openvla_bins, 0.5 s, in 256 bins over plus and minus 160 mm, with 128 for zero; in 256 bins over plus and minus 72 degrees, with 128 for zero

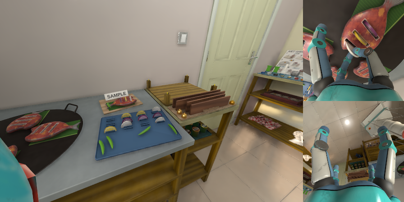R 435 -6 -186, 0 89 45, -77 -29 57, 126, tips 0 -73 123, 72 0 123, 0 72 123, -72 0 123. L -600 123 364, 0 89 45, -99 7 -15, 0, tips 0 7 122, 76 0 121, 0 -6 123, -75 0 122. Base. Head 40 27. Camera 334, 0 -89 -45

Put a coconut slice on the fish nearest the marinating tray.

128 128 128 128 128 128 255 128 128 128 128 128 128 128 128 128 128 128 128 128 137 132 128 128 128 0 128 128 128 128 128 128 128 128 128 128 128 128 128 128 128 128 128
